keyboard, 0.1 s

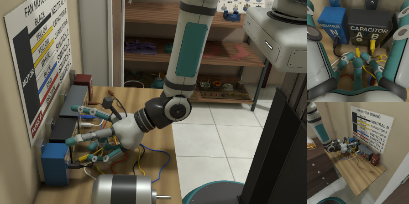R -128 520 572, -82 55 -12, 36 67 65, 89, tips 0 -119 127, 112 -36 129, 10 14 146, 12 -17 93, -18 -5 147. Base. Camera 556, 4 53 85, 100 -7 0

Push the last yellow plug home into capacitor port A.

> a1 f4
